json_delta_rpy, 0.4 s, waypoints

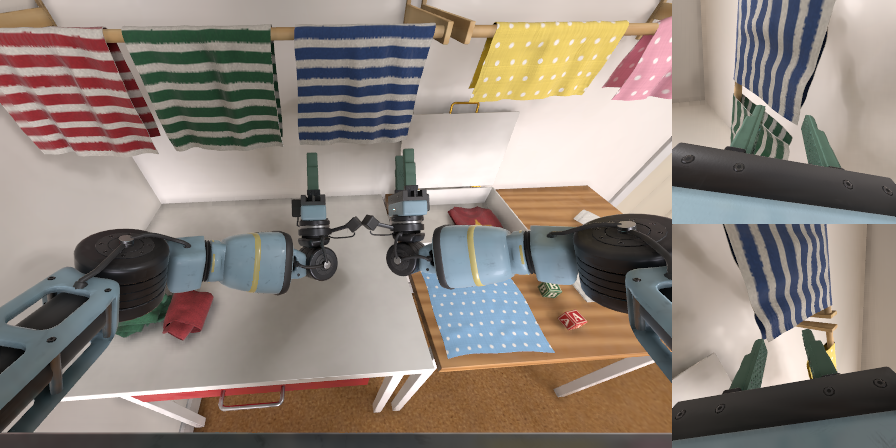R 634 -143 463, 70 4 71, -71 -5 70, 44. L 624 49 460, 70 3 71, 71 6 -70, 45. Base. Head 0 45. Camera 153 0 750, 71 0 -71, 0 -100 0

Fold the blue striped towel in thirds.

{"right": {"position": {"x": 35.2, "y": 8.3, "z": 17.4}, "rotation": {"roll": 0.0, "pitch": 0.0, "yaw": -0.5}}, "left": {"position": {"x": 30.9, "y": 4.9, "z": 16.8}, "rotation": {"roll": -0.5, "pitch": -0.1, "yaw": 0.5}}, "base": {"forward": 0.0, "left": 0.1, "turn_left": 0.0}}
